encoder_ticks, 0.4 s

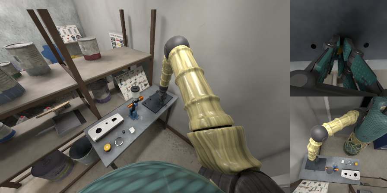R joints 113 11 -12 85 14 -29 144, 786 -443 22, 0 0 -100, 16 -99 0, 9. Torso joints 761. Base. Head -19 42. Camera 130 -28 800, 70 -24 -67, -32 -95 0
3335,2175,1912,3016,2203,1724,3684,9,761,0,0,2048,1833,2524

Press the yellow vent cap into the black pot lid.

3410,2144,1912,3074,2190,1707,3706,0,762,0,0,2048,1833,2524
